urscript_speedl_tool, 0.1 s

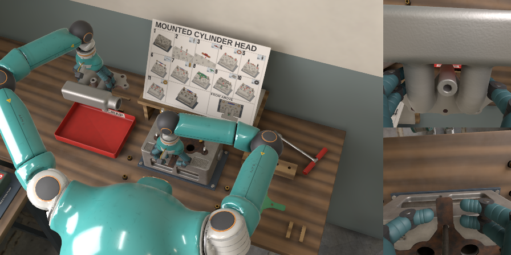R -94 1408 851, -1 100 1, -94 -1 35, 33, tips 0 -26 129, 12 24 131, -12 24 130. L -353 1256 1080, 0 100 0, -94 0 35, 101, tips 0 60 146, 12 -58 147, -12 -58 147. Base. Camera 1531, -2 82 58, 100 2 0

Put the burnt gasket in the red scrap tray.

speedl(in_tool([0.000, 0.000, 0.000, 0.00, 0.00, 0.00]), a=5) # right
rq_move(200) # right
set_thumb([0.000, 0.060, -0.008]) # right
set_index([0.000, -0.049, 0.003]) # right
set_middle([0.000, -0.049, -0.008]) # right
speedl(in_tool([0.000, 0.000, 0.000, 0.00, 0.00, 0.00]), a=5) # left
rq_move(82) # left
set_thumb([0.000, 0.000, 0.000]) # left
set_index([0.000, 0.000, 0.000]) # left
set_middle([0.000, 0.000, 0.000]) # left
set_base([0.000, 0.000, 0.00])
